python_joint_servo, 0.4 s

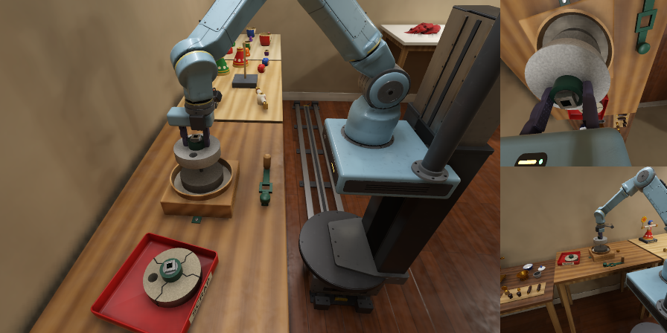R joints -2 40 35 96 -44 61 -59, 548 226 185, 1 0 -100, -100 0 -1, 44. Torso joints 543. Base. Camera 382 767 557, 7 -77 -64, -100 -8 -2
arm.servo_j([-0.036, 0.696, 0.605, 1.673, -0.772, 1.068, -1.026])
arm.gripper.move(0.044)
torso.move(0.543)
base.move(0.000, 0.000, 0.000)

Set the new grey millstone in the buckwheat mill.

arm.servo_j([-0.060, 0.756, 0.567, 1.717, -0.792, 0.946, -0.940])
arm.gripper.move(0.034)
